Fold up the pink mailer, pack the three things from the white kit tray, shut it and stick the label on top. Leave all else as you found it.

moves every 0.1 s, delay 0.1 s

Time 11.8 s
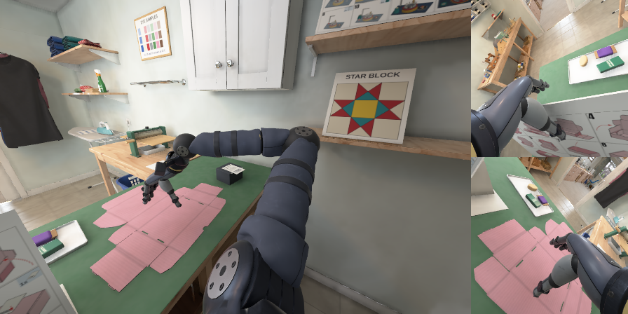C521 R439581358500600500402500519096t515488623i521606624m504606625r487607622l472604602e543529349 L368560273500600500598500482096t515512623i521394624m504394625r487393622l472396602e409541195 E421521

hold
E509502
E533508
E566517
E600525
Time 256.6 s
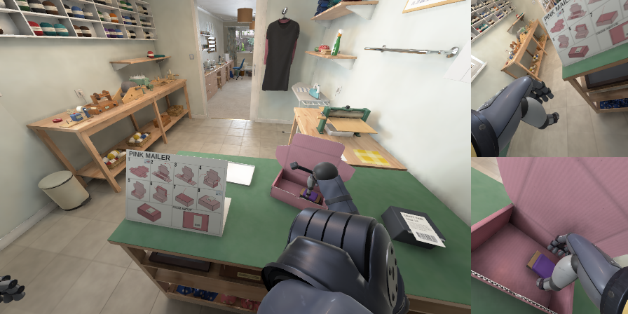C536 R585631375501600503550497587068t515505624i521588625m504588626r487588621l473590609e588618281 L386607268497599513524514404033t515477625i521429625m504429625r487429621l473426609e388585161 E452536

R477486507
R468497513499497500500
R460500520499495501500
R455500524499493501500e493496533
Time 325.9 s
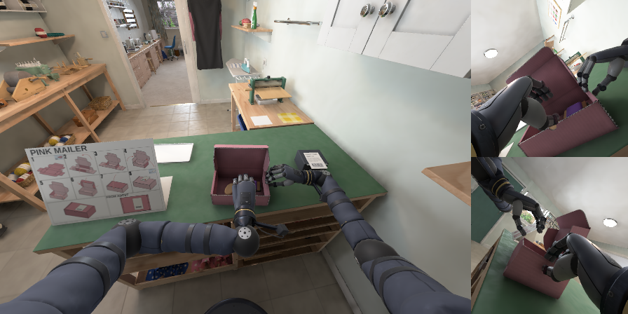C542 R537633358418558505443418505012t515534624i521560625m505560625r487561621l472563609e591615282 L512621343502571571498571429038t515480624i521427625m504427625r488426621l473425609e429608292 E497542

R502497489i500495499 L502464503497499500500e506487512
R506497480500499499500i501498499m500496498 L501463502497500500500e507485513
R505499478i501500500m499499499e514503480 L501460502497500501500e508484513
R502500481i501501500m499500500 L501459504497500501500e509483513
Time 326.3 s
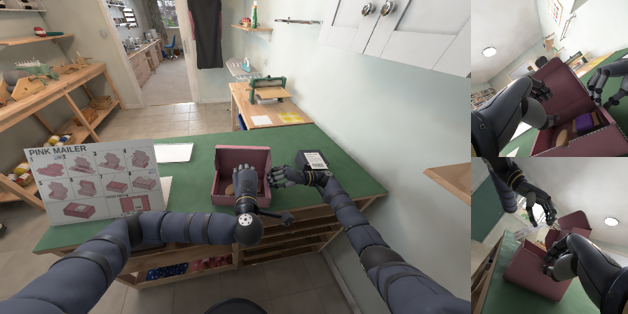C542 R538631353419559504441419505007t515534624i521556624m505555623r487561621l472563609e594616276 L513607343502574568499568426038t515480624i521427625m504427625r488426621l473425609e432604296 E497542

R500502488i500504501m499502501 L501459508498500500500e509481514
R500503494i499504501m500502501 L500463513498500500500e508481513
R499504498m500502501 L500475518e504485510
R499506499m500502501 L500488523
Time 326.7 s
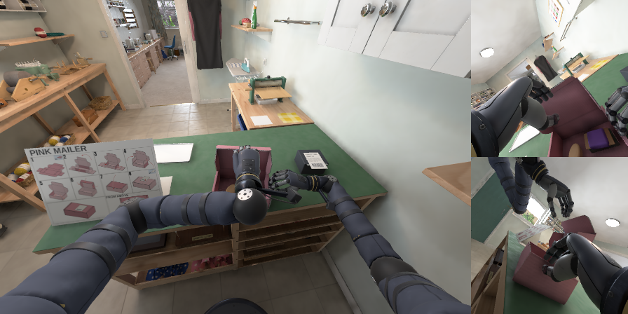C542 R539632348419559504441419505010t515534624i521559625m504558624r487561621l472563609e597617271 L513589347501576565498565424038t515480624i521427625m504427625r488426621l473425609e435595303 E497542

R499509499 L500500531502500500500
R498511499 L499505536503499499500
R497510500m501499500 L499505525
Rm501497500 L500503510501500500500
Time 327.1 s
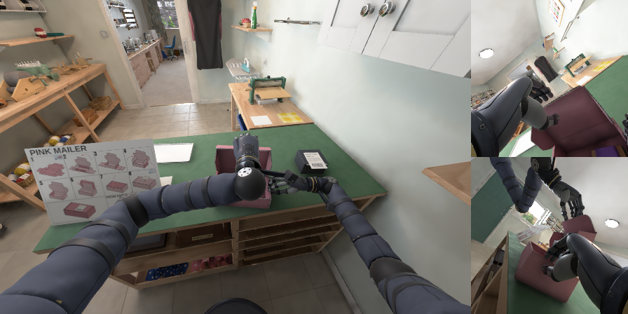C542 R539633348419558504442419504014t515534624i521562626m503563626r487561622l472563609e597618272 L513588360501575566499566425038t515480624i521427625m504427626r488426621l473425609e435593304 E497542

R497508500499500499500i501497500
R497508500i501496500r501499500
Rm500495499
Ri500495499m500494499
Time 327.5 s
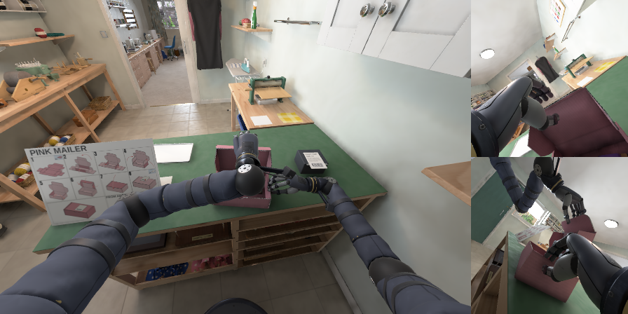C542 R539633348418558504442418504014t515534624i522563626m504563626r488562622l472563609e596618272 L513589361501575567498567425038t515480624i521427625m504427625r488426621l473425609e435593304 E497542

Ri499494499
Ri499494498m500494498r500499500 L499501500
Ri499494498m500493498r500499500
L500501501
Ri500494498
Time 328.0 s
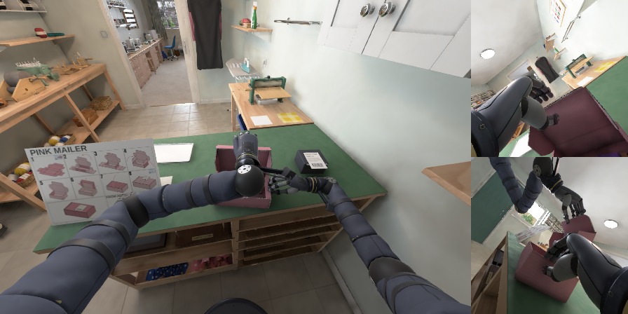C542 R539633348418558504443418504013t515534624i521562626m504562625r488561622l472563609e596618272 L513589361501575567498567425038t515480624i521427625m504427626r488426621l473425609e435594304 E497542

hold
Ri500494498m501493498 L501505499501502500500
Rr499500500 L504513495503504500500e493504496
Ri499493498 L504521491506504499500e491510493
Ri499493499 L501526489511502499500e490516489
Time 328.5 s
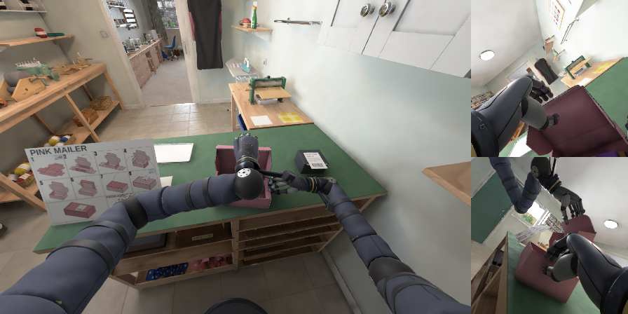C542 R539633348418558504443418504013t515534624i521561625m504561625r488560622l472563609e596618272 L514591359503573568496568427038t515480624i521427625m504427626r488426621l473425609e433595303 E497542

Rm500493498 L499529486511501499500e492519486
L499529483508500499500i500501500m499501500e494518486
Rm500493498 L499528481502500500500e496516488
Ri500493498 L499527480495500501500e498513490
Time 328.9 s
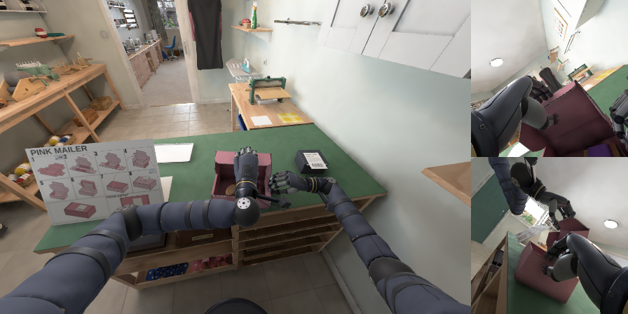C542 R539633348418558505442418504012t515534624i521561626m504561625r487560622l472563609e596618272 L514601353505562578496578438040t515480624i521426625m504424626r488426621l473425609e430602298 E497542

L498527482491500501500m500505499
Rr501501500 L498530484490500501500i500502500m500506499
L498526489491500501500m501506499
L499516497m501502500
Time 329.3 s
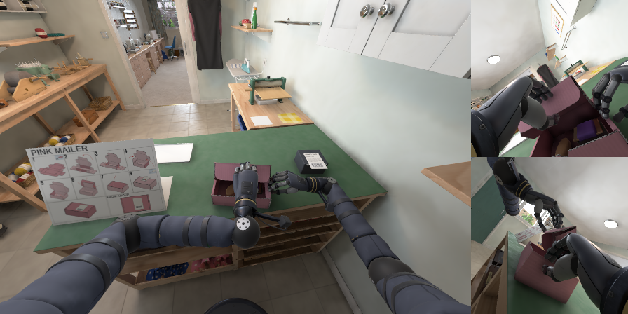C542 R539633349418558505442418504012t515534624i521560626m504561625r487561622l472563609e596618273 L514612343505568573495573432038t515480624i521426625m503428625r488426621l473425609e429608293 E497542

Lm500499500
Rm500493498
Ri500493497
L499507502
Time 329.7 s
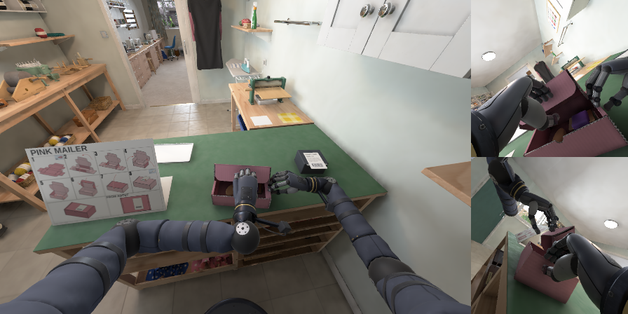C542 R539633348418558504443418504012t515534624i521560626m504561625r488561622l472563609e596618272 L514614342505570571495571430037t515480624i521428625m504428625r488426621l473425609e429608293 E497542

L499517499
Rm501493498 L499523497i499501500e498506494
L499524497i499500500e498505495
L499520497i500499500
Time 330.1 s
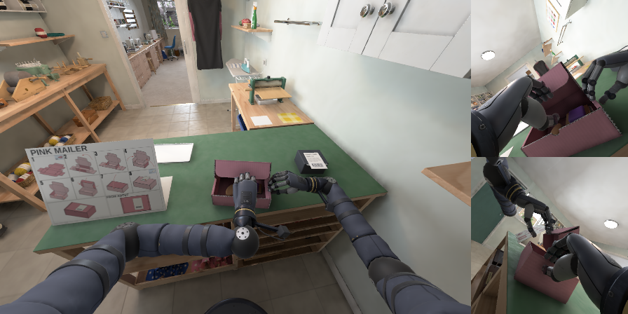C542 R539633348418558505443418504012t515534624i521560625m504560625r488561622l472563609e596618272 L513620340505571571495571430037t515480624i521428625m504428625r488426621l473425609e428611290 E497542

L500517496
L500516496
Ri499493499 L500517496
Rm500493498 L500517496
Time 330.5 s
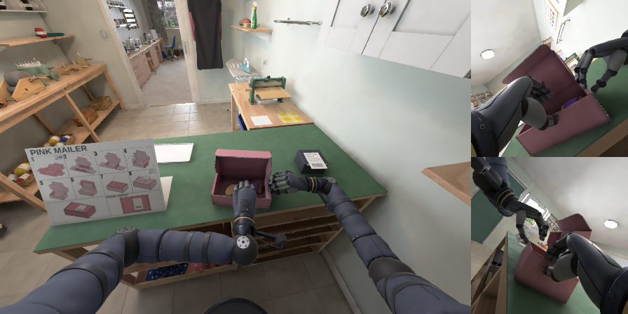C542 R539633348418558505443418504012t515534624i521560625m504560625r488561622l472563609e596618272 L513627338505571571495571429037t515480624i521427625m504428625r488426621l473425609e428613288 E497542

L500517496
L499513497e499502497
hold
L500502501
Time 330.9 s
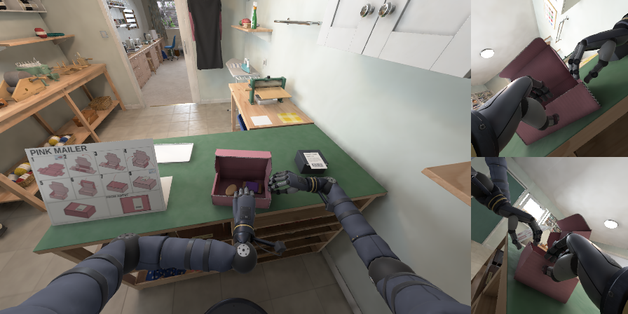C542 R539633348418558504443418504012t515534624i521561626m504561625r488561622l472563609e596618272 L513634336505571571495571429037t515480624i521427625m504428625r488426621l473425609e428615286 E497542

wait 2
Ri500493497
R498509499 L500498501
R498504499 L500485497
R499499499i500493498m500493498 L499470494499501500500
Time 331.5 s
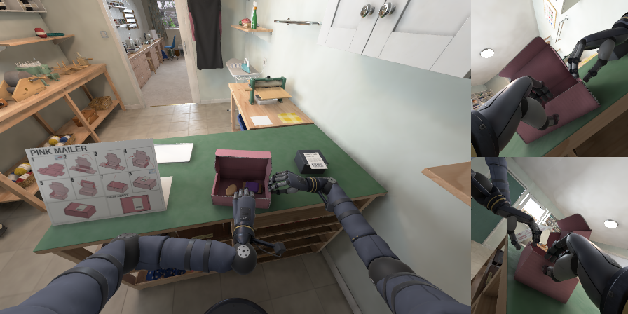C542 R539633348418558504443418504012t515534624i521560625m504560625r488561622l472563609e596618272 L513633336505571570495571429037t515480624i521427625m504428625r488426621l473425609e428615286 E497542

R499497500 L499462495498501500500e500490511
R499496500 L500461498498500500500e503488514
R500497500i500498500m500498499 L501461501498500500500e506488513
R501498499i500501501 L501461503497500501500e507488513
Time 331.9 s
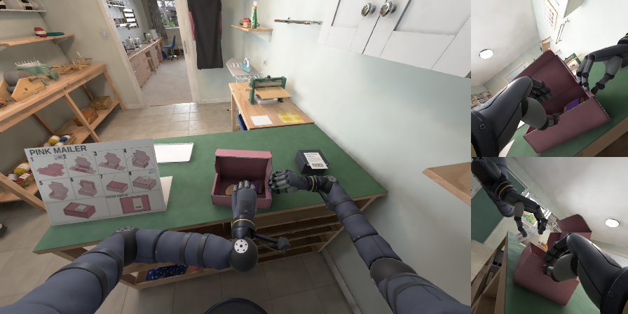C542 R538631348419559504441419505006t515534624i521555624m504555624r488561622l472563609e597618271 L513619333506572569494569428037t515480624i521427625m504428625r488426621l473425609e428611289 E497542

R502500498500502503500i500505502m500505501 L500461505497500501500e509487514
R503502496500503506500i500506501m500506502 L500461507497500500500e510486514
R504503495501504507500 L501459510497500500500e511483516
R504504496501504507500 L501459512497499500500e512481516
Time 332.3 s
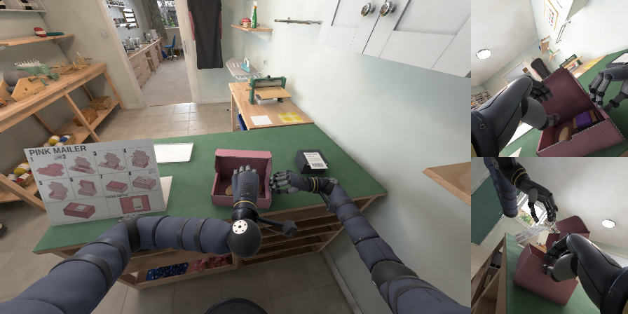C542 R539631347416554506446416506010t515534624i521559625m504559625r488561622l472563609e597619268 L513600336505576565494565424037t515480624i521427625m504428625r488426621l473425609e433604296 E497542

R502505497 L502470516498500500500e508484513
R501506499 L501485523e501488508
R499508500 L502499532503500500500
R498510501 L502507536505500500500
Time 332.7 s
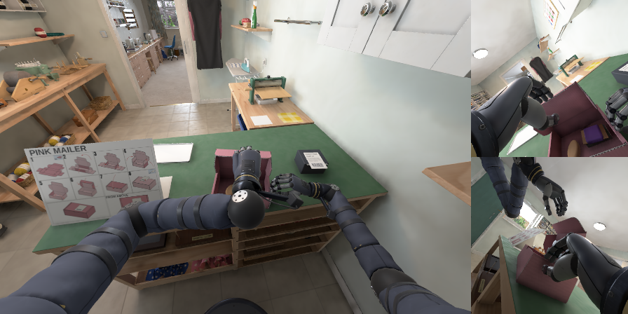C542 R540633346414550509451413507012t515534624i521560625m504561626r488561622l472563609e595621267 L514589344505577563494563423037t515480624i521427625m504427625r488426621l473425609e434598300 E497542

R498509500 L501508524
Ri500499500m500495498
Rm500493498 L499502502501500499500
Ri500497500m500491497
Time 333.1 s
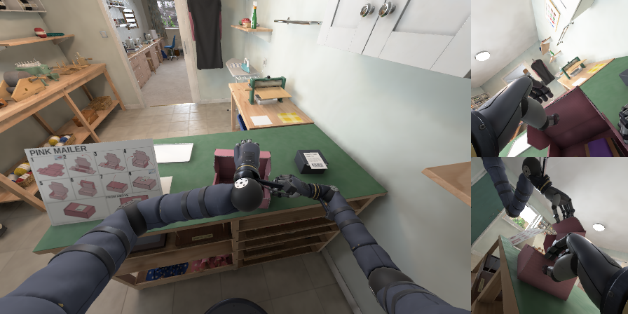C542 R540634346413549509451413507016t515534624i521562625m504566627r488561622l472563609e595621267 L514591352505575566494566425037t515480624i521427625m504427625r488426621l473425609e433599300 E497542

Rm500490497
Ri500496500m500489497 L500502501
Rm500489496 L499510502502499500500
Ri500496499m500488496 L498519503505499500500
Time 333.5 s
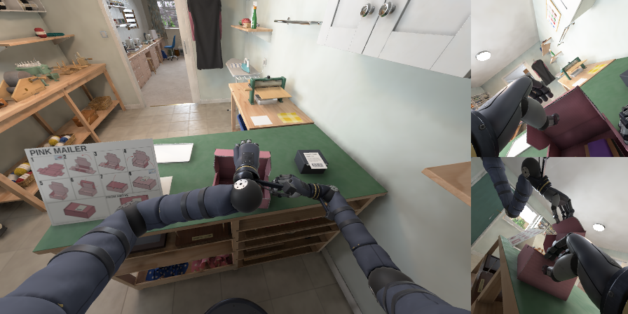C542 R540634346413549509452413506015t515534624i521562626m504565627r488561622l472563609e595621267 L514592352505574567494567426037t515480624i521427625m504427625r488426621l473425609e433599300 E497542

Rm501488495 L498525499509499499500e491512490
L498527492512500499500e491513488
Rm501490496 L499528486509500499500m501500501e492514487
Rm501490496 L499529484503500500500
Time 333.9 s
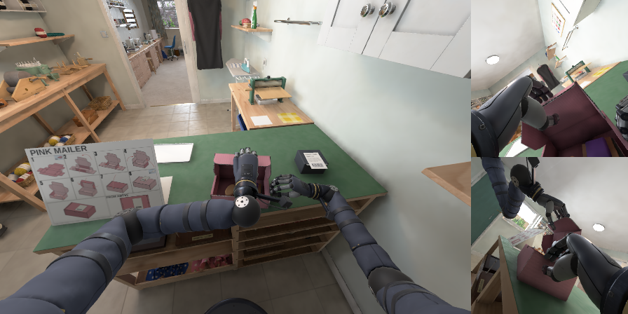C542 R540634346413549510452413506013t515534624i521561626m504562626r488561622l472563609e595621267 L514600352505565576496576435038t515480624i521427625m504426625r488426621l473425609e430604296 E497542

Ri499496498m501489496 L499529484495500501500
L499530484490500501500
Rm500489496 L499532486490500501500t500498500m500501500r500502500l500502500
L499532489493500501500t501494499i500503499m500502499r499500500l499500500e497510491
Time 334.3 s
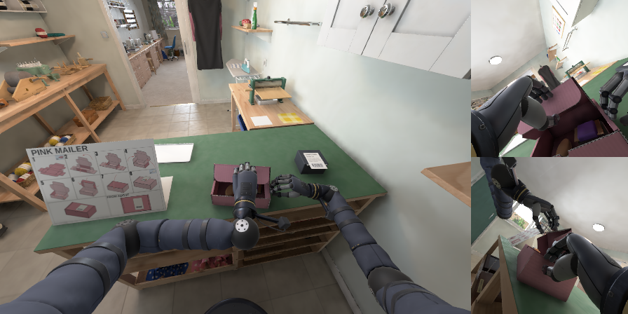C542 R540634347413549510451413506012t515534624i521560625m504561625r488561622l472563609e595621268 L513610344505566575496575434040t515480624i521426625m504425626r488426621l473425609e429609292 E497542

Ri500499500m500489496 L499530493t500499500i500501500l500499500
L499527496t500501500m500501500r500499500l500499500
Ri500500501 L500518500i501497501m500499501
Rm501488495 Li501496501
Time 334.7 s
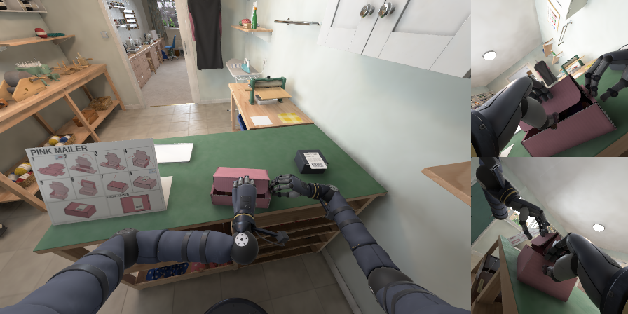C542 R540633347413549510451413506012t515534624i521559625m504562626r488561622l472563609e595621268 L513621338505570571495572430034t515478624i521430624m504428624r487427621l473424609e428613287 E497542

Li501495501
Ri501501500 L500503504i500495502m500498502
Rm501487495 Li500494502m500497502
hold
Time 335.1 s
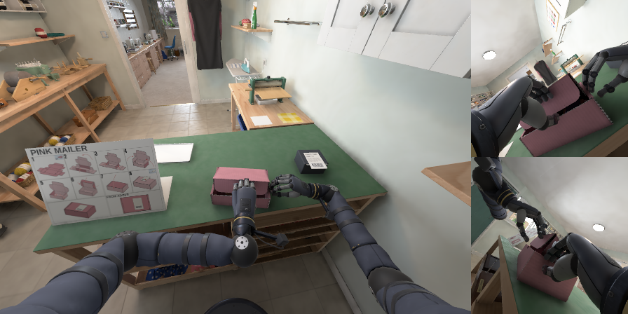C542 R540633347413549510451413506012t515534624i521559625m504562626r488561622l472563609e595621268 L513623337505570571495571430036t515479624i521429625m504428625r488427621l473424609e428614287 E497542

Ri500501500
Rm500486494 Li501495500
L500504504
L500510503
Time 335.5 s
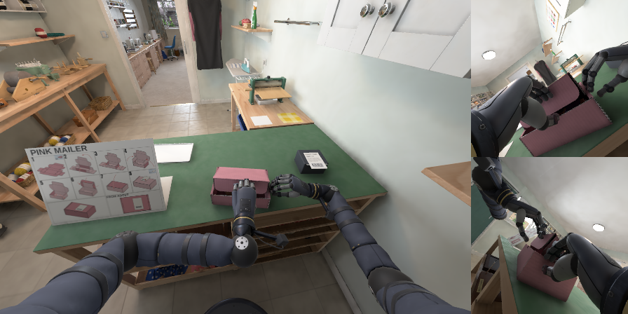C542 R540633347413549510451413506012t515534624i521560625m504562626r488561622l472563609e595621268 L513623337505570571495571430038t515479624i521427626m504426626r488427621l473424609e428614287 E497542

L499515501m500500499
Rm501485494 L499517500m500501499
L499517499i500498500e499502497
L500516499
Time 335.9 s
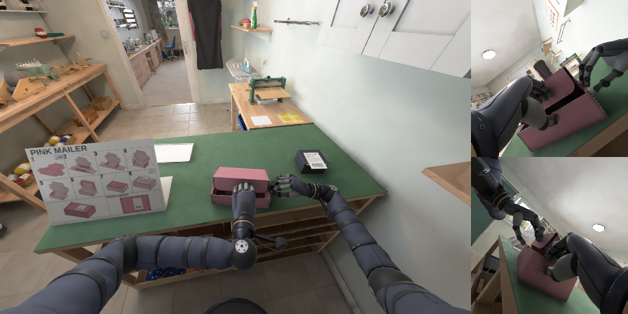C542 R540633346413549510452413506012t515534624i521560625m504562626r488561622l472563609e595621267 L513627336505570571495571430039t515480624i522425626m504426625r488427621l473424609e428615285 E497542

Ri500501500m500485493 L500514499i499499500
L500509500
Li499500500
Rm501485493 Li500502500
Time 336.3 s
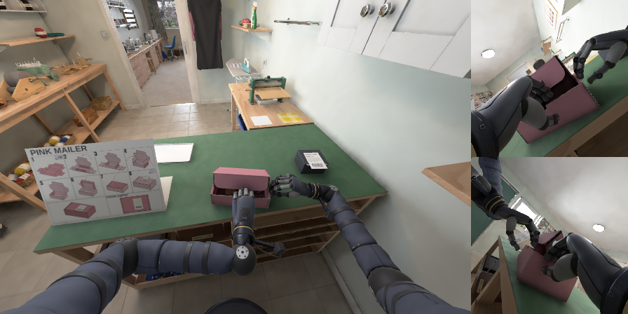C542 R540633346413549510452413506012t515534624i521560625m504561626r488561622l472563609e595621267 L513632335505570571495571430039t515480624i521424626m504427625r488427621l473424609e428617283 E497542

Ri500502501m501484493
L500501502498500500500i500502500
L500501501494501500500
L500501501490501500500
L499501502488500501500
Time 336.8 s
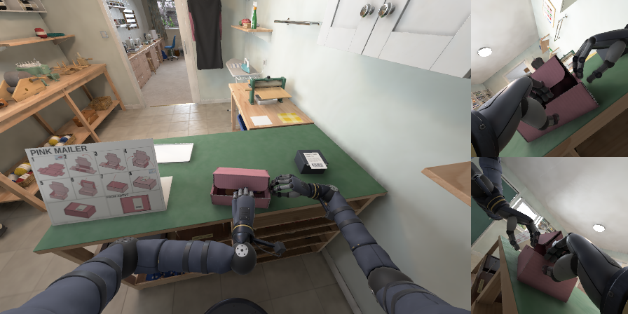C542 R540633346413549509452413506012t515534624i521559625m503561626r488561622l472563609e595621267 L513633335505574567494567426038t515480624i521427625m504427625r488427621l473424609e427616284 E497542

L500501502489500501500
Ri500503501m502483492 L500502502490500501500
L500503502491500501500e501497504
L500503502492500500500
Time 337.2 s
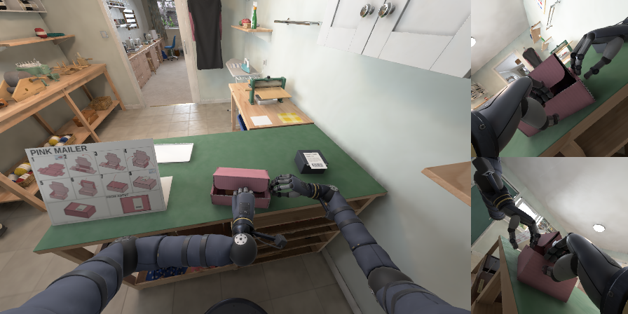C542 R540633346413549510452413506012t515534624i521560625m504561626r488561622l472563609e595621267 L512633334504583555494555417037t515480624i521427625m504427625r488427621l473424609e428616284 E497542

L500504502494500500500m499499501
Ri500501500
Ri500499500m500483492
Ri500498499 L500504502i501502500
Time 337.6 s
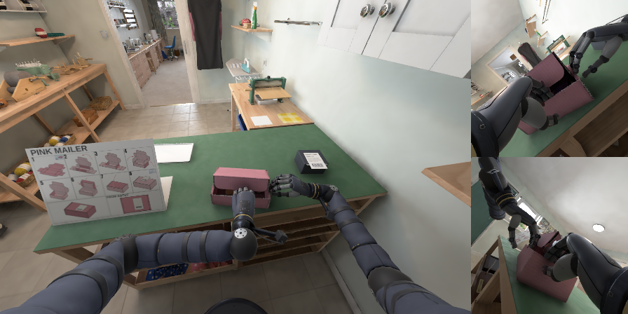C542 R540633347413549510452413506012t515534624i521561626m504561625r488561622l472563609e595621268 L512633334504586550494551414039t515480624i521426626m503426626r488427621l473424609e428615285 E497542

Lm500501500
R500505500t500502500i500497500m500492497r500494500l500494500
R503496500t501506498i500496499m500496498 Li500503499
R506484500498500497500t501507498i500496499m500498499r500494500 Lm500502500
R505469503499501494500t501507498i500496499r499500500l501500500
